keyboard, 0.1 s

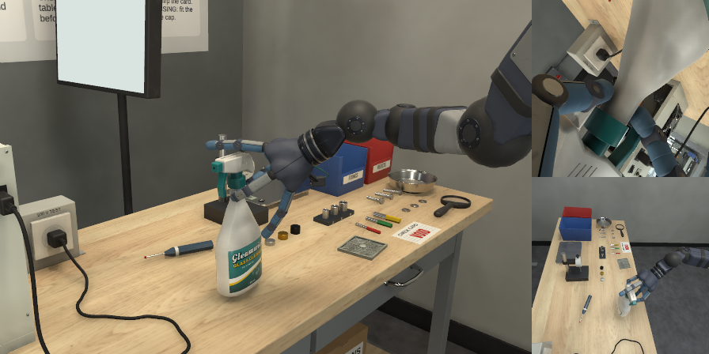R -41 323 919, -78 58 23, -28 0 -96, 22, tips 0 -19 145, 93 0 144, 3 19 144, -97 0 142. Base. Camera 535, 1 31 95, 100 -2 0

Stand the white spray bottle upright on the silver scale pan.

> d5 r14 w6 e1 x15 index -1 0 0
